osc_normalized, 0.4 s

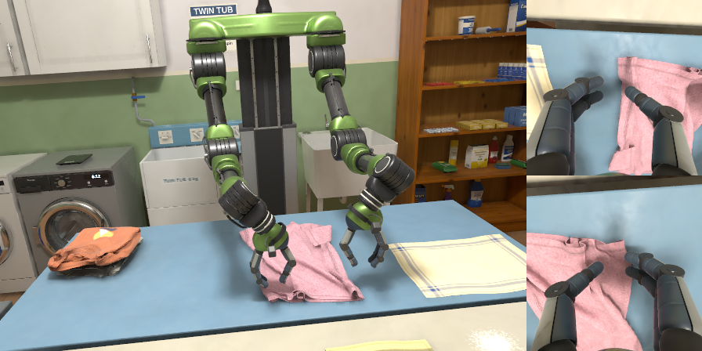R 704 -73 905, 5 1 -100, 4 -100 0, 29, tips 0 -24 145, 12 23 146, -12 23 146. L 716 160 942, 9 -2 -100, -6 -100 2, 30, tips 0 24 146, 12 -23 146, -12 -23 146. Base. Camera 1541 -138 1458, -95 6 -31, 8 99 -6

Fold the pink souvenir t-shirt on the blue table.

[0.005, 0.000, -0.012, -0.005, 0.055, -0.035, 0.53, 0.000, 0.000, 0.000, 0.000, 0.000, 0.000, 0.000, 0.000, 0.000, -0.028, -0.030, 0.000, 0.019, 0.095, 0.060, 0.52, 0.000, 0.000, 0.000, 0.000, 0.000, 0.000, 0.000, 0.000, 0.000, 0.000, 0.000, 0.000]
